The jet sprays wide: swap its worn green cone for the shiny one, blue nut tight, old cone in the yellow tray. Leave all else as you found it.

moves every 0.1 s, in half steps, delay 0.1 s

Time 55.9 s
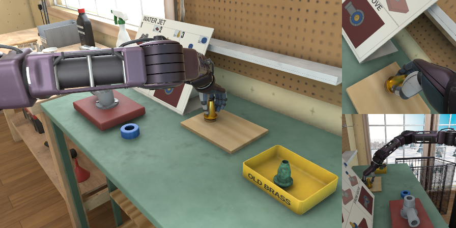C528 R524620477500600500555500583021t513526603i518560605m503559605r490554602l477556592e493553397

R498482498t503525489i499480494m501490497
R498466500t502523490i499482494m501491497
R496450500t502521492i500484495m501492497
R490428501t501519493e501466486
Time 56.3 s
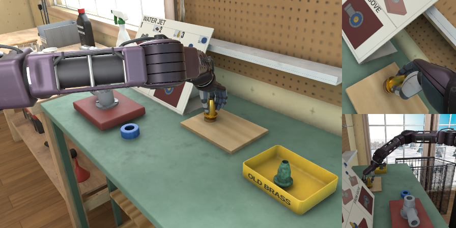C528 R524618477500600500555500583021t513526603i517559605m503559605r490554602l477555592e493552396

R484404504500498500500t501518494i500485496m501493498e500456484
R465392509500496500500t501517494i499486496e498452484
R438388520500492500500i499487497
R408404527500488500500t502518494
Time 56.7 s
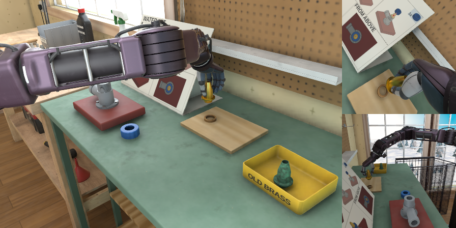C528 R521601478500600500554500584022t512524604i518558605m504559605r490554602l477555592e493544394

R385428537500484500500t502520493i500486496
R370454543500478500500
R362472546500474500500e490476539
R360480546500472500500e487476548
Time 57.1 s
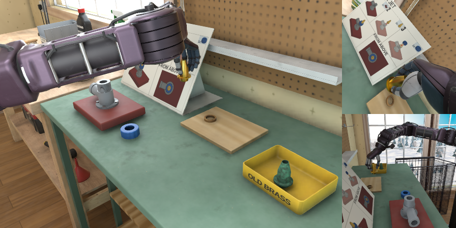C528 R501587485501600500546499589022t512524604i518558605m504559605r490554602l477555592e492538396

R362484544498472500500e483478554
R362484544498472502500e478482562
R360484544500470502500e472478567
R360484544500472500500
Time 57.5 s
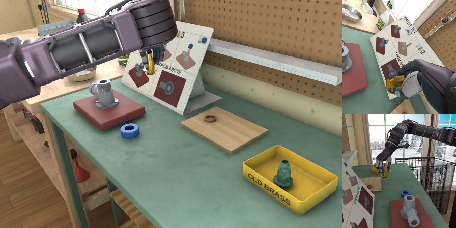C528 R475584494501600500528500596022t512524604i519558605m504559605r490554602l477555592e489534407

R362486544500474500500
R369496541500478500500t503519493i498487496
R385508535500484502500
R412522527502488502500e465502554
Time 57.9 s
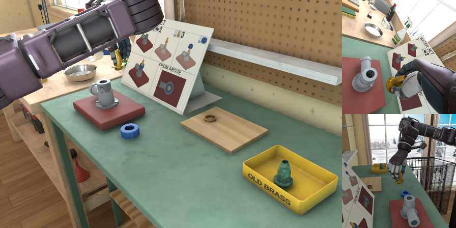C528 R449582502501600500511500599022t512524604i518558605m504559605r490554602l477555592e482531422

R443534516e476510539
R469538507t503520493i500486496
R486534501500498500500
R494524501
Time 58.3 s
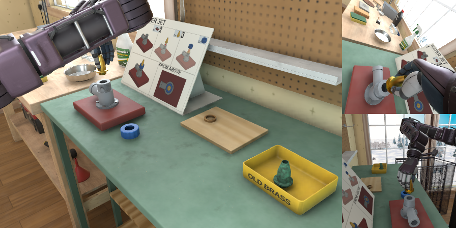C528 R436588506500600500506500600022t513524604i517559605m504559605r490554602l477555592e477532430

R498516500
R498510498
R498506498
hold
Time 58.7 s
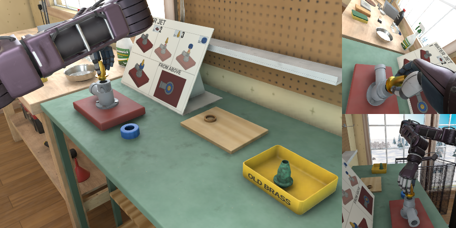C528 R436592507500600500505500600022t513524604i518558605m504559605r490554602l477555592e477535431

hold
hold
R498500498
R498502498
R498506498
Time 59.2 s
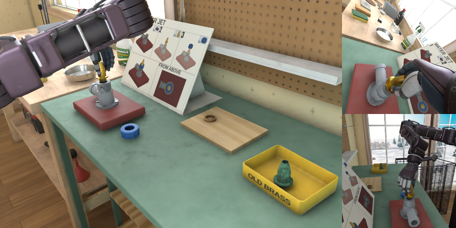C528 R436592507500600500505500600022t513524604i518558605m504559605r490554602l477555592e477535431

R498508500
R498510500
R496510500
R496510498
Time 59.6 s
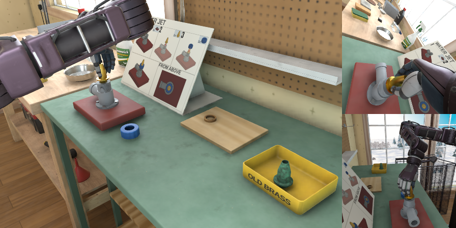C528 R436594507500600500505500600022t513524604i518558605m504559605r490554602l477555592e477536431

R496510498
R498510498
R498510498
R498508500
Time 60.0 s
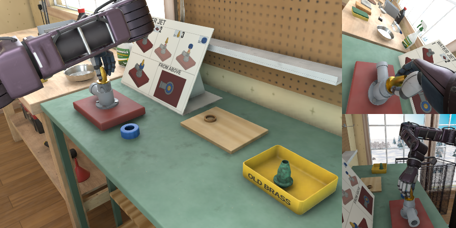C528 R436597507500600500505500600022t513524604i518558605m504559605r490554602l477555592e477538431

R496498498
hold
R498498500
R498498500
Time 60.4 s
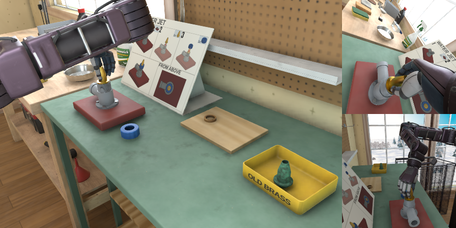C528 R436597506500600500505500600022t514524604i518558605m504558605r490554602l477555592e477538431

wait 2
R496500500500502500500t501514496i499490498m500495499
Rt500504499i500497499m500499499
R498500498500502500500t500499500i500501500m500501500r500501500l500501500
R498498498500502500500t500497500i500504500m500504500r500504500l500504500
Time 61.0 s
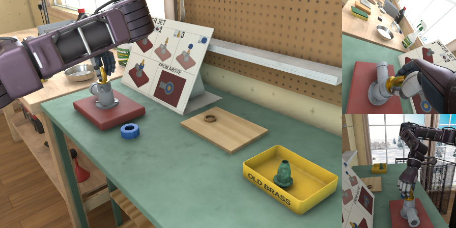C528 R436597507500600500506500600023t513523604i518559605m504559605r490554602l477555592e477538432

R498488498500500500500t500494500i500505500m500505500r500507500l500507500
R496476500t500479500i500518500m500518500r500517501l499520499
R496462500500498500500t500477500i500519500m500519500r500522501l499520498
R498452498m500514500r500518500l501515497
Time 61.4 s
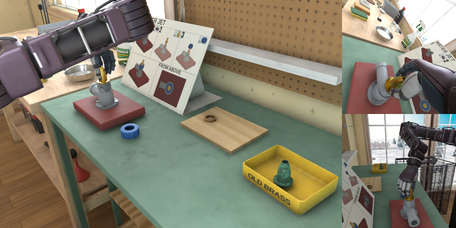C528 R436595507500600500506500600039t513515604i518567606m504567605r490562602l476565593e477537431

R503438492t499492500i499505500r500511499
R508432481r500504499l501503499
R526444455l500502499e523466451
R543464427e541476424
